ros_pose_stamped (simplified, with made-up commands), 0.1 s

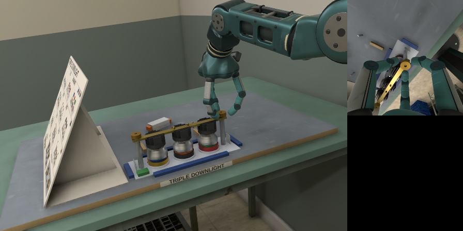R 531 161 938, 0 0 -100, -99 -16 0, 33, tips 0 -25 152, 21 12 152, -21 12 153. Base. Camera -171 391 1219, 92 -14 -36, -19 -97 -11
pose: {position: {x: 0.5313, y: 0.1607, z: 0.9378}, orientation: {x: -0.761, y: 0.649, z: -0.001, w: 0.000}}
gripper: {position: 0.0329}
thumb: {thumb_x: 0.0000, thumb_y: -0.0250, thumb_z: 0.1523}
index: {index_x: 0.0214, index_y: 0.0123, index_z: 0.1524}
middle: {middle_x: -0.0213, middle_y: 0.0123, middle_z: 0.1527}
base: {forward: 0.0000, left: 0.0000, turn_left: 0.000}

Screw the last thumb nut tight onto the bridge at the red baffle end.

pose: {position: {x: 0.5304, y: 0.1606, z: 0.9374}, orientation: {x: -0.761, y: 0.648, z: 0.000, w: 0.000}}
gripper: {position: 0.0328}
thumb: {thumb_x: 0.0000, thumb_y: -0.0251, thumb_z: 0.1523}
index: {index_x: 0.0206, index_y: 0.0122, index_z: 0.1523}
middle: {middle_x: -0.0210, middle_y: 0.0126, middle_z: 0.1527}
